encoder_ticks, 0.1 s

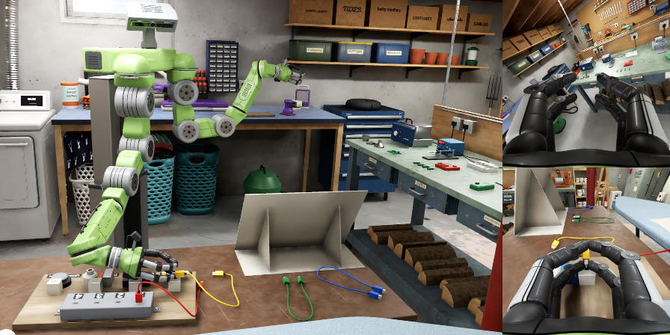R joints 80 -2 52 22 115 -122 21, 379 -525 87, 90 38 -23, 39 -92 1, 0, tips 18 -3 143, 18 10 144, -18 8 145, -18 -9 145. L joints 40 5 78 69 139 81 -133, 495 641 586, 54 83 -10, 71 -52 -48, 29, tips 18 23 147, 18 -23 146, -18 -23 146, -18 23 146. Torso joints 770. Base. Camera 916 -1625 726, -26 93 -26, 96 28 4
2961,2029,2642,2304,3358,662,2292,0,18,-3,143,18,10,144,-18,8,145,-18,-9,145,2504,2100,2934,2831,3626,2969,535,29,18,23,147,18,-23,146,-18,-23,146,-18,23,146,770,0,0,2048

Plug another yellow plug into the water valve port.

2962,2026,2644,2305,3359,660,2294,0,18,22,126,18,-24,119,-18,-31,116,-18,30,116,2504,2100,2934,2831,3627,2968,535,29,18,23,147,18,-23,146,-18,-23,146,-18,23,146,770,0,0,2048
